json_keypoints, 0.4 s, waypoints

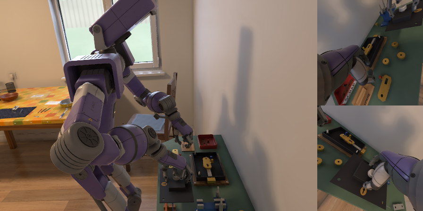R 301 -259 88, 0 0 -100, 100 -3 0, 55, tips 14 12 124, 24 82 125, 6 82 125, -11 43 56. L 354 -1 67, 1 0 -100, -73 68 -1, 9, tips 18 -30 106, 18 -65 108, 6 -43 74, -10 -40 66. Base. Camera 266 -961 686, -2 92 -38, 100 -1 -6
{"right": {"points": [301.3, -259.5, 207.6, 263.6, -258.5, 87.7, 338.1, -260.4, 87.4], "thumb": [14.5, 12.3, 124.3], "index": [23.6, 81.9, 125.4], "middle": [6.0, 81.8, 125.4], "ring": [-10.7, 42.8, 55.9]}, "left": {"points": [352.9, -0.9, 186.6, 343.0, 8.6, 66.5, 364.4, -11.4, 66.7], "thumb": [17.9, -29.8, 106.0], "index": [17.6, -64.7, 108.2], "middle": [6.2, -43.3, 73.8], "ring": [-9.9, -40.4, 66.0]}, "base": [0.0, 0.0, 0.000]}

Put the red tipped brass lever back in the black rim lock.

{"right": {"points": [301.3, -259.2, 209.4, 270.8, -258.6, 89.5, 330.8, -260.2, 89.3], "thumb": [18.5, 53.3, 112.3], "index": [22.7, 61.9, 122.3], "middle": [5.9, 60.2, 119.0], "ring": [-10.8, 42.9, 55.8]}, "left": {"points": [340.3, 8.6, 148.6, 330.2, 18.8, 28.6, 350.2, -2.4, 28.7], "thumb": [17.8, -29.4, 106.0], "index": [17.6, -64.5, 108.1], "middle": [6.1, -43.4, 74.1], "ring": [-9.9, -40.5, 65.7]}}
